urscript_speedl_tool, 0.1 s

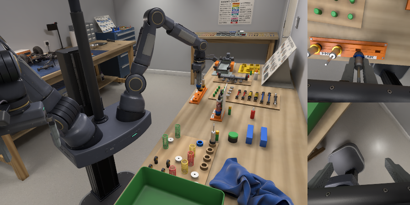R -344 334 427, 1 100 0, -92 1 -40, 110. L 248 477 1185, 0 100 0, -44 0 -90, 16. Base. Camera 589, -3 45 89, 100 7 0

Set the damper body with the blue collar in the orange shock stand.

speedl(in_tool([0.000, 0.000, 0.000, 0.00, 0.00, 0.00]), a=5) # right
rq_move(0) # right
speedl(in_tool([-0.002, 0.003, 0.062, 0.00, 0.00, 0.00]), a=5) # left
rq_move(255) # left
set_base([0.000, 0.000, 0.00])
